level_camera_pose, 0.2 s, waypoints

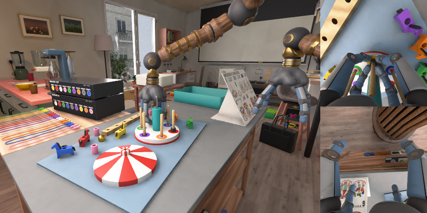R 517 216 682, 0 100 0, -100 0 -3, 195, tips 0 -110 179, 109 0 179, 0 109 179, -109 0 179. L -35 298 779, 0 100 0, 50 0 87, 26, tips 0 22 178, 24 0 178, 0 -24 178, -23 0 178. Base. Camera 346, 0 28 96, 100 0 0
R629554421500600500400500497195t500500500i500500500m500500500r500500500 L491575445500600500550500587026t500500500i500500500m500500500r500500500 B500500500

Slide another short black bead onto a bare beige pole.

L491575445500600500550500587037t500507500i505500500m500495500r496500500
